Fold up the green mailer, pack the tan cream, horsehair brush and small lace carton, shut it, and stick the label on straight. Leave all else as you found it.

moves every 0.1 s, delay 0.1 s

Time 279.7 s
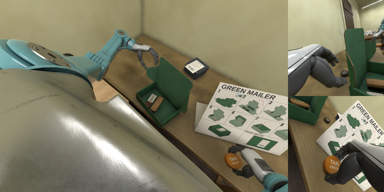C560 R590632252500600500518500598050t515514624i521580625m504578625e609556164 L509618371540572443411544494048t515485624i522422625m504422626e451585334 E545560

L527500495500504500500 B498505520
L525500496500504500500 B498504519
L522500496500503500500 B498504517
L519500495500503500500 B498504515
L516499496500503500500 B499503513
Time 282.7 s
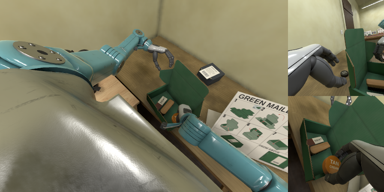C560 R541634299500600500536500593050t515514624i521580625m504578625e587587224 L528618368534572439410545503048t515485624i522422625m504422626e466580337 E545560

R500516524501512500500
R500525514501507500500
R500533506e489507501
R500538501e491507497
R500538499e490508496
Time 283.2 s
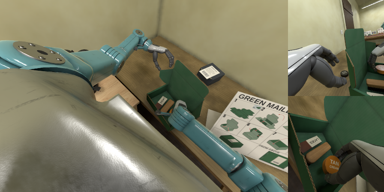C560 R541647308500600499550501587050t516514624i521580625m504578625e576591230 L528618368534572439411545503048t515485624i522422625m504422626e466580337 E545560

R500528499
R500516500
R500510500
R500510500
hold
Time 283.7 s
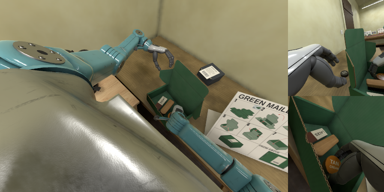C560 R541658308500600500550500587050t515514624i521580625m504578625e572594229 L528618368534572439411545503048t515485624i522422625m504422626e466580337 E545560

Ri500491499m499495499
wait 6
Rt501507500i500496500m500498500
Rt500499500i500499500m500499500
Ri500501500m500501500
Rt500499500i500502500m500502500
Rt500499500i500503500m500503500
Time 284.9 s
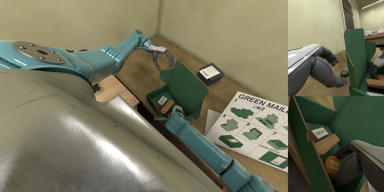C560 R541659308500600500550500587053t516512624i521580625m503579625e572594229 L528618368534572439411545503048t515485624i522422625m504422626e466580337 E545560

Rt500498500i500503500m500503500
Rt500493500i500507500m500508500
Rt500494500i500505500
Rm501506500
Rm501502500
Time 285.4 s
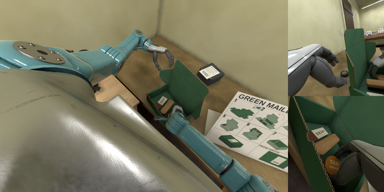C560 R541659308500600500550500587065t515506624i521587625m503586626e572594229 L528618368534572439411545503048t515485624i522422625m504422626e466580337 E545560

hold
hold
R500481500t500507500i500494500m500494500
R500461500t500512500i500488500m500489500e513491504
R500452500t500512500i500487500m500488500e515488507
R500453501501500499500t500511500i500489500m500488500e513488507
